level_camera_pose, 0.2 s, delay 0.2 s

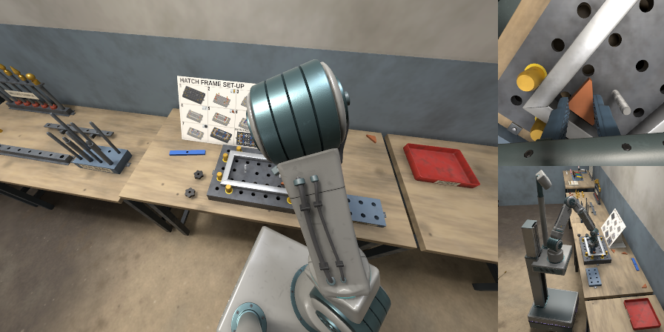R 162 643 362, 0 100 0, -58 0 82, 29. Base. Head 26 56. Camera 725, 0 83 56, 100 0 0
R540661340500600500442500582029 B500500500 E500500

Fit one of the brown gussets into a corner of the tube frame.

R541665340499600500442500582000
